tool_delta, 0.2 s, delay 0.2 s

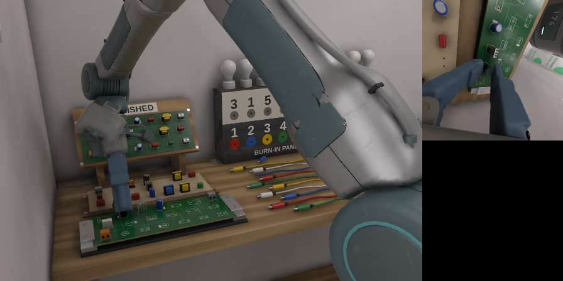R -183 353 677, 14 91 -39, 29 -41 -86, 20. Base. Camera 398, -1 32 95, 100 3 0

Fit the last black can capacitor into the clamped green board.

R502501488500498505500 B500500500
